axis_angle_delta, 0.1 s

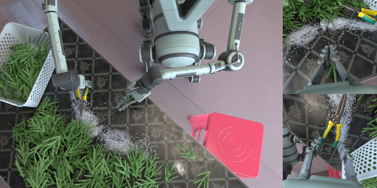R 469 -483 95, -21 1 -98, 2 -100 -1, 53. L 562 -315 50, 33 -62 -71, -77 -61 17, 3. Camera 786 -225 1095, -26 0 -97, 4 100 0

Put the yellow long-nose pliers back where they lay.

right position: -1.0 -5.1 -0.8; rotation: -0.07 0.00 1.00 7.1; gripper: 4.3
left position: -0.1 -0.3 -1.2; rotation: -0.85 -0.39 0.35 0.9; gripper: 0.0
